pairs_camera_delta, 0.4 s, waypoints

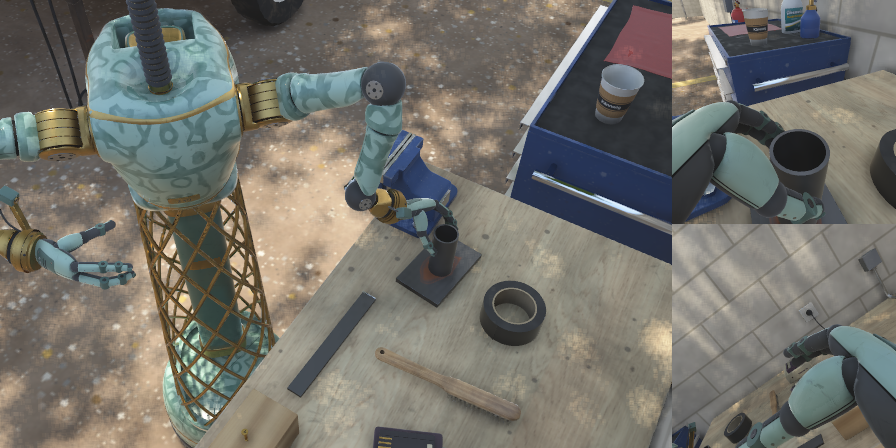R -324 35 1063, 89 -26 37, 44 66 -61, 81, tips 13 -10 103, 18 89 104, 3 90 105. L 204 27 1375, 54 79 30, -60 61 -52, 59, tips 13 -3 105, 18 -75 106, 3 -75 105. Camera 1159, 0 -65 -76

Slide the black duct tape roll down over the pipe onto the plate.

R: position x=+0 y=-1 z=+1 rotation rx=-0.1 ry=+0.0 rz=+0.0 | L: position x=-7 y=-31 z=-35 rotation rx=+1.2 ry=+2.3 rz=+1.0 grip=+1 thumb thumb_x=+0 thumb_y=+0 thumb_z=+0 index index_x=+0 index_y=+0 index_z=+0 middle middle_x=+0 middle_y=+0 middle_z=+0
